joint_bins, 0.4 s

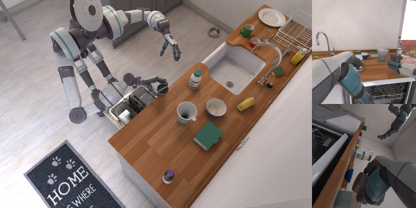R joints 84 26 -73 122 -19 -50 -3, 713 163 826, 99 3 -13, 0 97 24, 62, tips 22 15 153, 30 97 154, 6 98 154. L joints -3 57 51 139 74 -53 43, 534 401 868, 38 -51 -77, -93 -21 -31, 119, tips 21 14 152, 30 -128 154, 6 -130 155. Torso joints 381. Base. Camera 1261 -491 2147, -33 36 -87, 67 74 5

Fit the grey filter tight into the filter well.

154 117 89 128 127 154 86 101 128 128 128 128 128 128 128 128 128 140 192 124 121 140 120 109 255 128 128 128 128 128 128 128 128 128 128 128 128 128
